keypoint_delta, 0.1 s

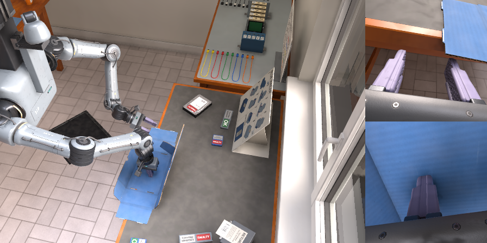R -157 1544 1036, 9 100 3, -97 8 23, 0. L -169 1588 1371, 89 40 -23, -25 0 -97, 60. Base. Camera 2310, 0 74 67, 100 0 0

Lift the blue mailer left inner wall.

R496508501500500502500499502 L507484501500502500500502500 B500500500
